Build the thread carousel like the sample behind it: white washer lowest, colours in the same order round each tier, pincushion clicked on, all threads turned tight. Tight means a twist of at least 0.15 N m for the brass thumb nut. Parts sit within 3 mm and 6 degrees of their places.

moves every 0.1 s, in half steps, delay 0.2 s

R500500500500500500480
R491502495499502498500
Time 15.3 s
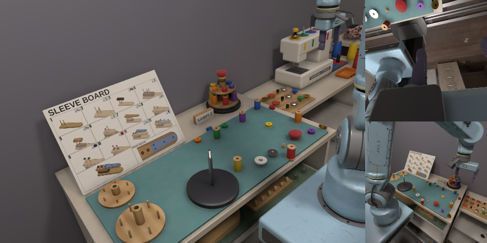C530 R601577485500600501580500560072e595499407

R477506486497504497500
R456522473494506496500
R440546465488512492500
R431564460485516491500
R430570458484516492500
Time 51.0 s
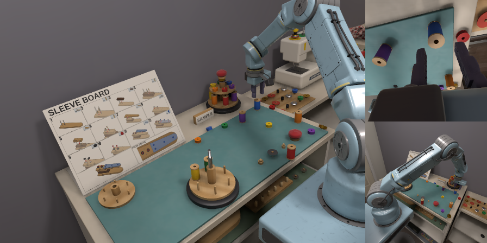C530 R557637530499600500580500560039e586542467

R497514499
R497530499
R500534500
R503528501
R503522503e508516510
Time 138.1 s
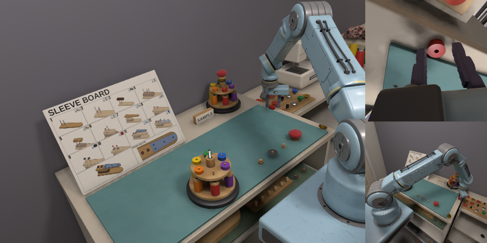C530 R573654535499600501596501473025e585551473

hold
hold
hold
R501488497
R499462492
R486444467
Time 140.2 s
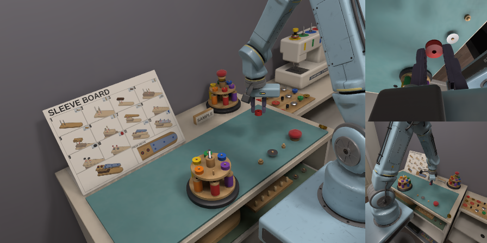C530 R542620467500600501596500473023e570506423

R445474410
R442476409
R441478410
R441478410
R439482413
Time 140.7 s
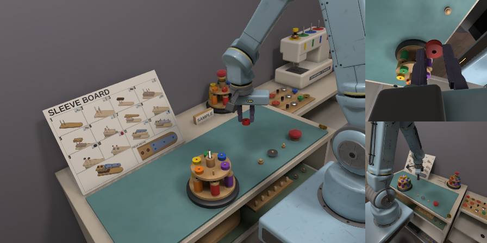C530 R526613442500600501596500473023e568501406

R437486412
R435494412
R433502413
R435520417
R442538429
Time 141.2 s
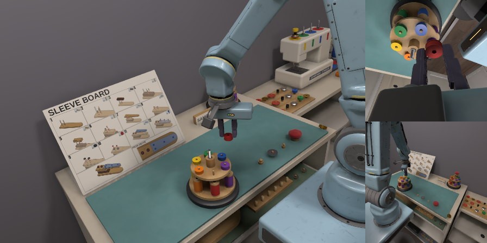C530 R509610417500600501596500473023e563500399

R461550453
R480548478498500501500
R493530494
hold
R500500500
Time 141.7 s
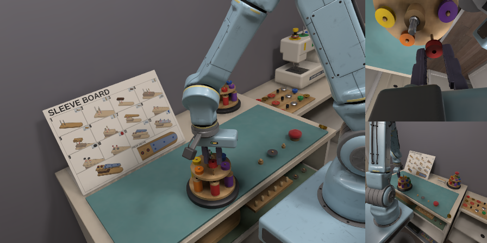C530 R499621406500600500596500473023e549505400

R500500500
R500502500
R501508502
R500516500501500502500
R500520500
R500520500
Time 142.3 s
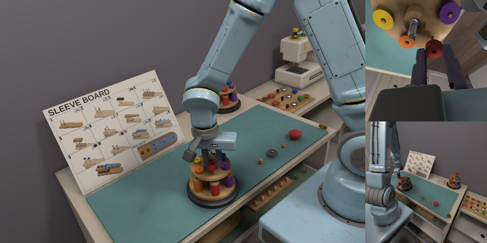C530 R499622406499600500596501473023e548506401

R500522500
R500522500
R500514500
R500506500
hold
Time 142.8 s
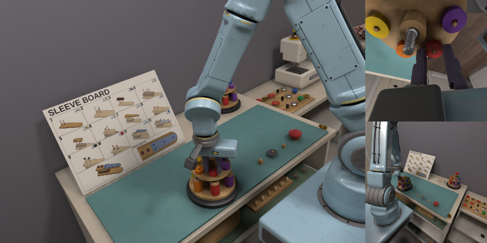C530 R499628406499600500596501473023e544508402

hold
R500500500500500500510
R500500500500500500509
hold
hold
R500496500
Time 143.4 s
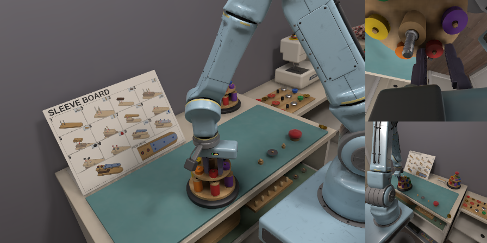C530 R499628406499600500596501473032e544508402

R502482504
R506466510500500500514
R532462530e552478506
R558468551e564476512
R576486568
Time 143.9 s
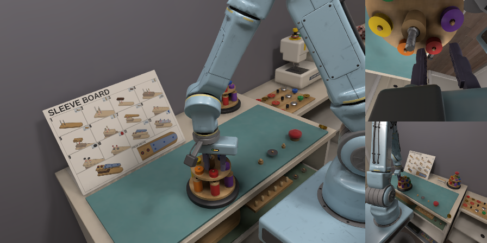C530 R501623408499600500596501473035e550505402

R580504573
R581516574
R582522572
R581530570
R579534569
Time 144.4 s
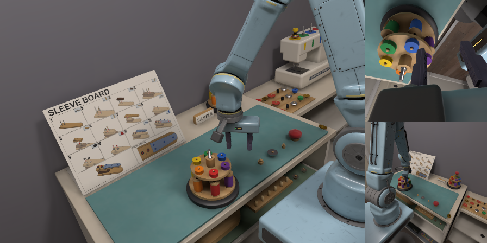C530 R521622426499600500596501473046e562502409

R577540570502500499500
R574546567
R567556561
R559564553
R541562535
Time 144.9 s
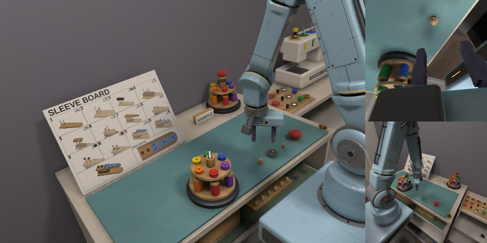C530 R542633445499600501596501473046e565508425

R521550519
R507528506
R501510502
hold
hold
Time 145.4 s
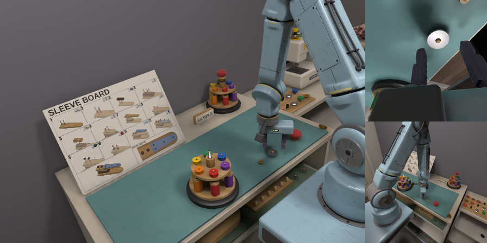C530 R550646452499600501596501473046e562516437

R498516501
R500532500
R503534501
R504524498498500501500
R504512498
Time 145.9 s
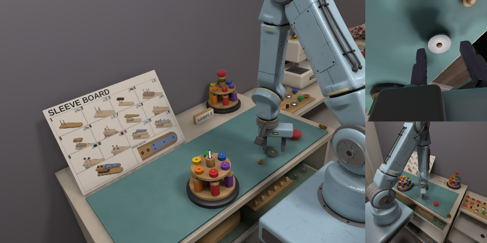C530 R550651452500600501596501473046e558520441

hold
hold
R500500500500500500460
R500500500500500500460
R500500500500500500460
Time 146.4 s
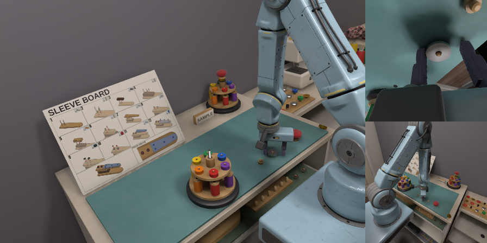C530 R551653452499600500596501473046e558521442

R498500501500500500465
hold
hold
hold
hold
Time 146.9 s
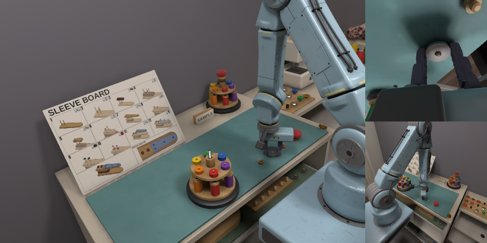C530 R551653452499600500596501473032e557521442

R500482500
R495462498
R479446487
R461440475
R444438465
R433440459e504464431
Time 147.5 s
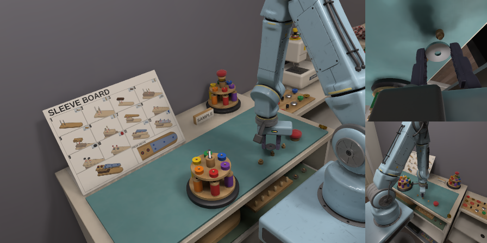C530 R547642449499600500596501473032e562513432

R429444456e502470436
R429444454e500474439
R426446453e498478442
R423448452e496484450
R422450453
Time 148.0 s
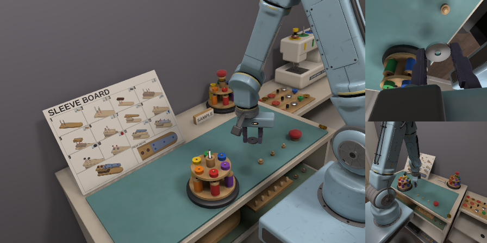C530 R527627437499600500596501473032e562505415

R422452453
R423458452
R427464455
R441478464
R459494474
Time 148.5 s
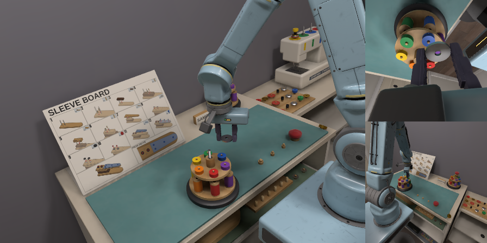C530 R507614424499600500596501473032e559503405

R478502488
hold
R500500500
hold
R499500498
R487504490
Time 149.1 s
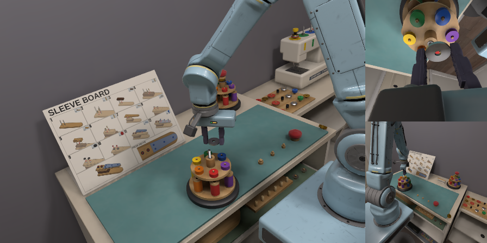C530 R501613420499600500596501473032e556503404

R477508481
R479512485
R490514491
R497516499
R500518500
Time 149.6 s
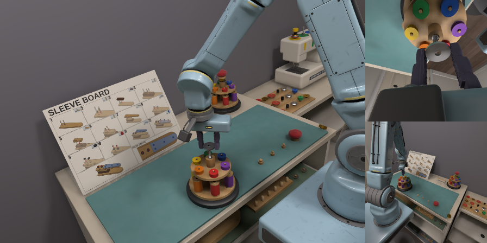C530 R497616417499600500596501473032e552505404

R500522500
R500526500
R500528500
R500524500
R500514500
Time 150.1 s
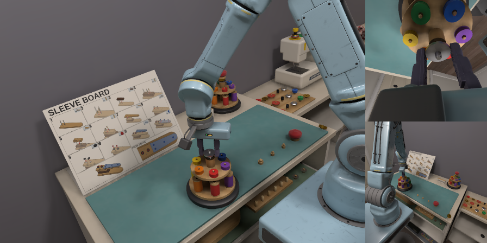C530 R497622417499600500596501473032e547507407

hold
hold
R500500500502500499510
R500500500502500499507
hold
hold
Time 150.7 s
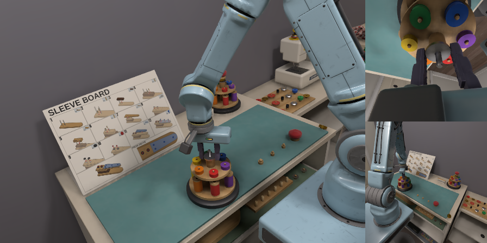C530 R497624417499600500596501473034e546508407

R500490500
R496472502
R496452502
R498438501
R520446511496502502500
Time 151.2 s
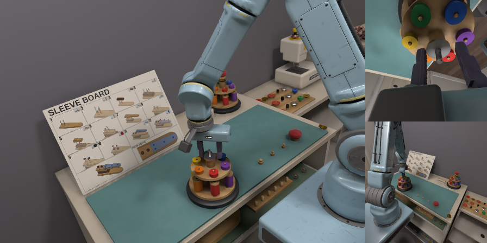C530 R496618417499600501596501473040e550506405

R551476535493506503500
R576502551488508503500
R586516555484510504500
R587522552484512504500
R586526555486512504500e539502540
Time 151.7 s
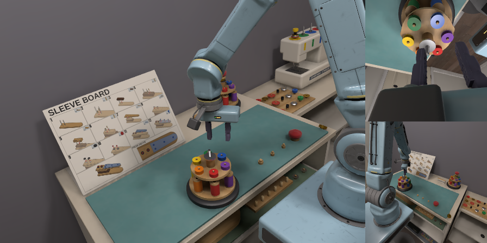C530 R508612425497600494595501469040e562502406

R586526555487512505500
R586528555485512506500
R585528553485512506500
R583528554485510506500
R585528553485510506500
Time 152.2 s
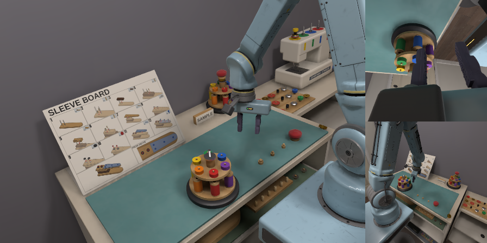C530 R532619440490598481591501458040e573504418

R584528556487512505500
R586528555487512505500
R586528555488512507500
R583528554488512507500
R583530554486512508500e564540560
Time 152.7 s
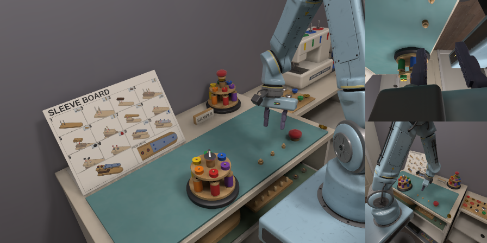C530 R558628457481593469585501448040e585510434

R584530556486512508500e567544556
R584528556488510507500e565546551
R582528555489510509500e561548548
R582530555489512509500e561552546
R583530554489512509500e562556544
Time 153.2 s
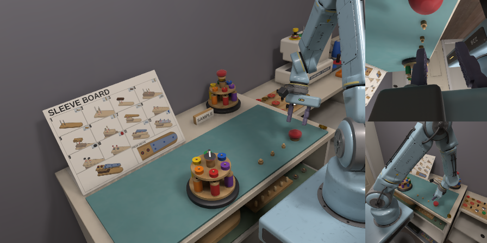C530 R578635470471588461580500440040e602522449

R583530554489512509500e563562541
R583532554489512509500
R581532553489512509500
R568530543490510508500
R550530531494506507500
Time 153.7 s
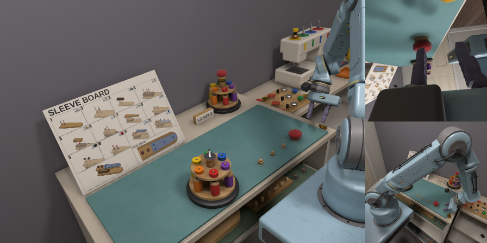C530 R602643485459580456573499431040e619539460

R529522516
R511512506
hold
hold
hold
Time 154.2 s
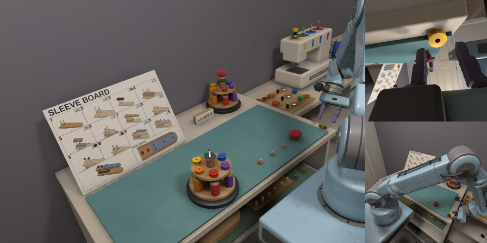C530 R611649491454576454570500429040e624547463

R498500496503506497500
R497504493508510492500
R494510492511514489500
R492514492512516488500
R493516494511512489500
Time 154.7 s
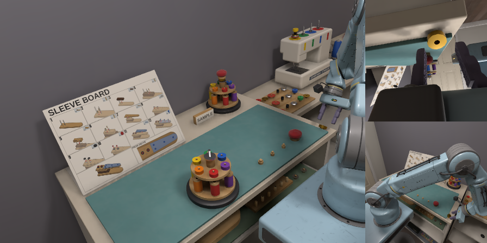C530 R610650490455580461565500424040e623544461

R496514495508508492500
R493516494
R494516490
R495512493
R499504498
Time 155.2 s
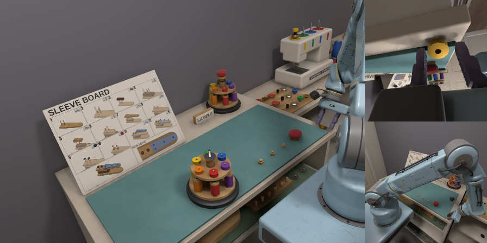C530 R609654488457585469560501420040e622542460

hold
R500500500500500500460
hold
hold
hold
hold
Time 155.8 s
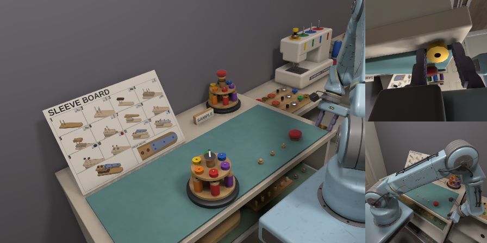C530 R608655488457585469560501420029e622542461

hold
hold
hold
R500480500
R497462497
R484454487501492497500
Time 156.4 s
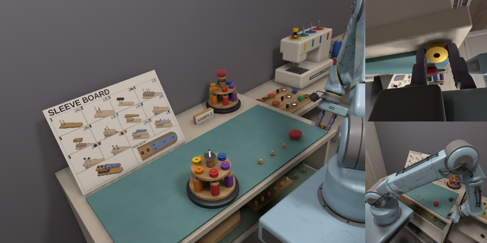C530 R608653488457585469560501420029e622541460

R468458476503480497500
R455464469505470496500
R450470464506466493500
R447474462506464493500e456460477
R446474460507464495500
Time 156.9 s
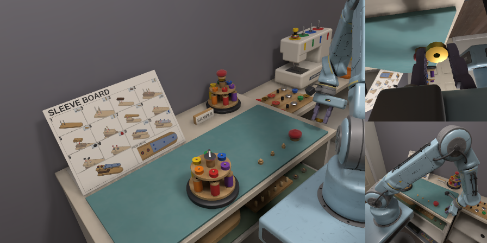C530 R600643481467588465574501433029e612530454

R447476462507462497500
R445476462507462497500
R447478462507464495500
R444478460507464497500
R443478461508464499500
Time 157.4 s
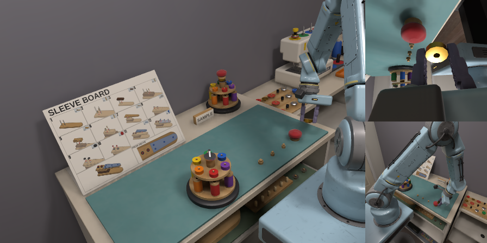C530 R585636471484591462593501463029e600520447

R445478462508464499500
R445478462508464499500
R445480462508464499500
R443480463508462499500
R443480463507462501500
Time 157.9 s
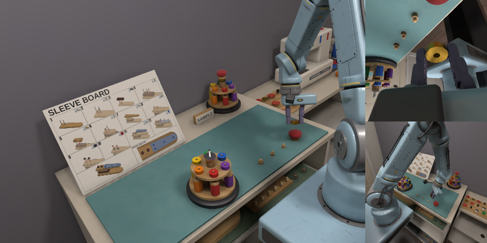C530 R569630460498594467600501496029e588513438

R443480461507464501500
R443480463508464503500
R441480464508464503500
R443482463508464503500
R443482463508464503500
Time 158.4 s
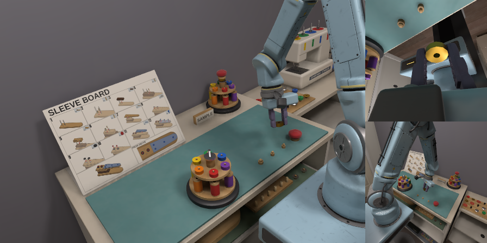C530 R553625450507597475595502531029e578507429

R443480463509464505500
R441480464507464506500
R441482462507464506500
R439482463507462506500
R441482462507462506500e487494479
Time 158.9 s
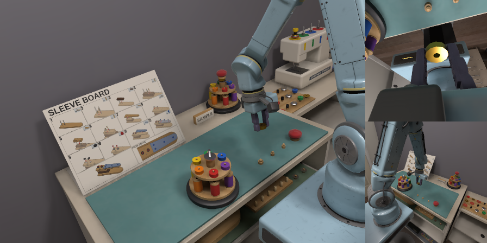C530 R537620440510598485579502561029e572504419

R441482464505464507500
R441484464505464507500
R438484461506464508500
R438484461504464509500
R441484462503464507500
